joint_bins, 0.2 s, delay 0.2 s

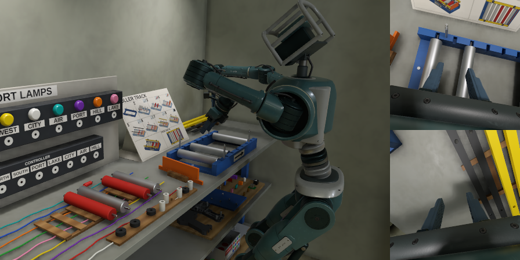R joints 107 54 -116 45 -75 89 -76, 528 -550 971, 0 0 -100, 90 -43 0, 44. L joints 111 11 -106 120 -110 76 104, 406 -27 968, 54 -8 -84, -15 -99 -1, 44. Torso joints 355. Base. Camera -70 1342 1365, 35 -90 -27, -93 -37 4

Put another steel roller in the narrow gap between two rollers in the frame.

128 128 128 128 128 128 128 102 133 162 118 139 127 118 106 102 128 128 128 128
